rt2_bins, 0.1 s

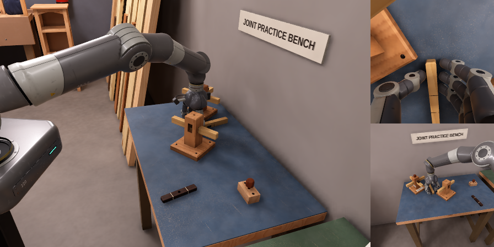R 511 590 24, 0 0 -100, -44 90 0, 26, tips 0 -25 176, 30 23 178, 0 24 178, -30 24 178. Camera 545 -449 631, -6 87 -50, 100 8 2

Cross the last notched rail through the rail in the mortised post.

0 128 128 128 128 128 128 237 128 132 127 128 126 128 128 126 128 128 126 128
